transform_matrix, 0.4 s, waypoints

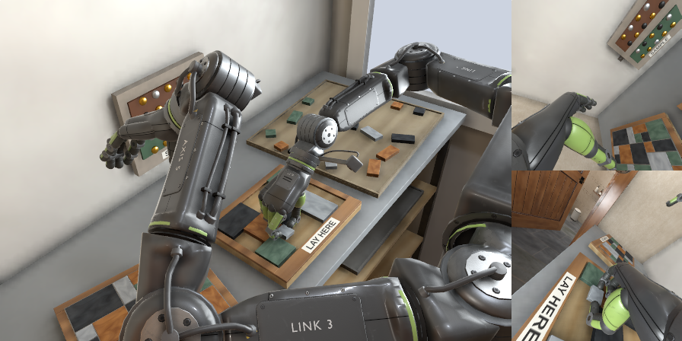R 408 56 26, 1 19 -98, 5 98 19, 14, tips 17 27 107, 17 66 108, 6 45 63, -10 43 56, -22 42 51. L 513 260 274, 14 30 -94, -99 0 -15, 96, tips 15 12 123, 21 -106 124, 4 -106 125, -13 -107 122, -28 -104 102. Base. Camera 45 570 701, 50 -60 -63, -80 -60 -5
right matrix: -0.999 0.053 0.006 0.408 0.053 0.980 0.190 0.056 0.004 0.190 -0.982 0.026; gripper: 0.014; thumb: 0.017 0.027 0.107; index: 0.017 0.066 0.108; middle: 0.006 0.045 0.063; ring: -0.010 0.043 0.056; little: -0.022 0.042 0.051
left matrix: 0.047 -0.989 0.142 0.513 -0.954 -0.002 0.299 0.260 -0.295 -0.149 -0.944 0.274; gripper: 0.096; thumb: 0.015 0.012 0.123; index: 0.021 -0.106 0.124; middle: 0.004 -0.106 0.125; ring: -0.013 -0.107 0.122; little: -0.028 -0.104 0.102
base: 0.000 0.000 0.000

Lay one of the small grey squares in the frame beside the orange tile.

right matrix: -0.998 0.063 -0.002 0.409 0.061 0.982 0.180 0.057 0.013 0.179 -0.984 0.025; gripper: 0.013; thumb: 0.016 0.026 0.107
left matrix: 0.046 -0.989 0.141 0.513 -0.956 -0.003 0.294 0.260 -0.291 -0.148 -0.945 0.274
